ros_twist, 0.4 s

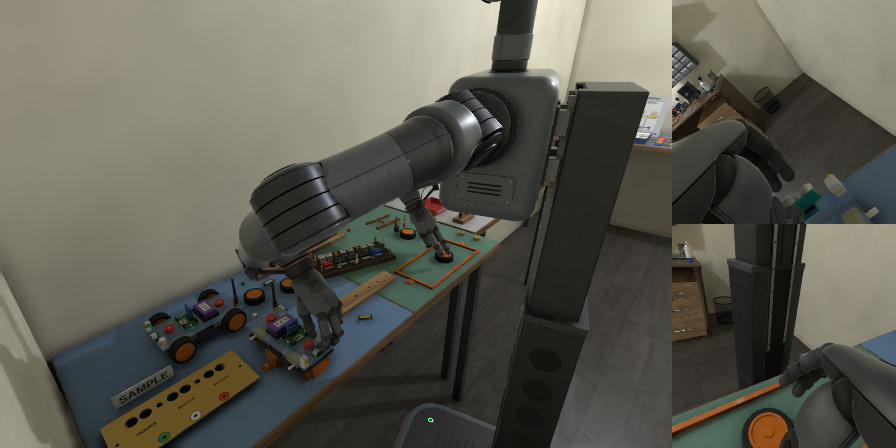R 203 -272 55, -45 -21 -87, -43 90 1, 76, tips 17 0 123, 28 93 125, 6 93 124, -13 40 67. L 300 319 101, -4 1 -100, 96 -26 -4, 24, tips 17 -26 124, 25 -67 124, 6 -67 124, -13 -40 66. Base. Camera -37 802 632, 46 -78 -42, -87 -49 -4

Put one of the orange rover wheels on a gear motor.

right_twist: {linear: {x: -0.020, y: -0.015, z: -0.057}, angular: {x: -0.02, y: 0.01, z: -0.02}}
right_gripper: {position: 0.076}
right_thumb: {thumb_x: 0.000, thumb_y: 0.000, thumb_z: 0.000}
right_index: {index_x: 0.000, index_y: 0.000, index_z: 0.000}
right_middle: {middle_x: 0.000, middle_y: 0.000, middle_z: 0.000}
right_ring: {ring_x: 0.000, ring_y: 0.000, ring_z: 0.000}
left_twist: {linear: {x: 0.000, y: 0.000, z: 0.000}, angular: {x: 0.00, y: 0.00, z: 0.00}}
left_gripper: {position: 0.024}
left_thumb: {thumb_x: 0.000, thumb_y: 0.000, thumb_z: 0.000}
left_index: {index_x: 0.000, index_y: 0.000, index_z: 0.000}
left_middle: {middle_x: 0.000, middle_y: 0.000, middle_z: 0.000}
left_ring: {ring_x: 0.000, ring_y: 0.000, ring_z: 0.000}
cmd_vel: {linear: {x: 0.000, y: 0.000}, angular: {z: 0.000}}
